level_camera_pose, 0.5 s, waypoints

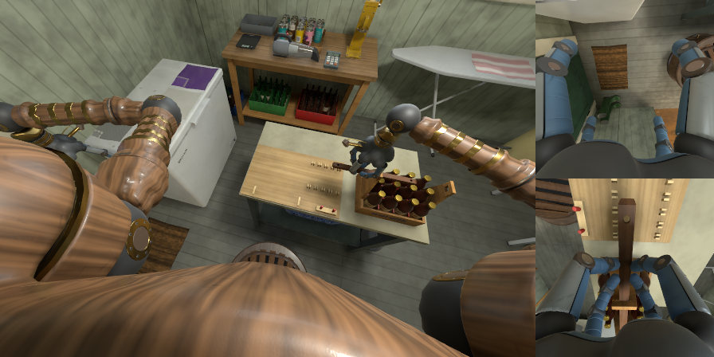R 391 661 389, 1 100 -1, 85 0 52, 27, tips 0 -24 177, 22 4 176, 3 23 176, -23 -2 176. L -739 647 381, 0 100 -1, 90 0 44, 195, tips 0 110 179, 110 0 179, 0 -110 179, -110 0 179. Base. Camera 883, 0 89 46, 100 0 0
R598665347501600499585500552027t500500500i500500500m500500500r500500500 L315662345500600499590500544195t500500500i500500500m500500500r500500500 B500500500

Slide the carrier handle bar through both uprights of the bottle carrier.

R604665346501600499585500552012t502510495i489487494m488490494r511511494
